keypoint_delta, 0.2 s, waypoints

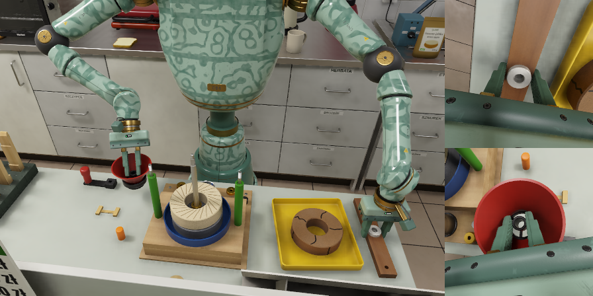R -269 689 764, 8 79 -61, -99 0 -14, 22. L 418 774 604, -1 100 -1, -100 -1 4, 40. Base. Camera 790, 0 62 79, 100 0 0

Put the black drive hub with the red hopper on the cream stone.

R515451488479500496523500502 L500501501540501498461500501 B500500500
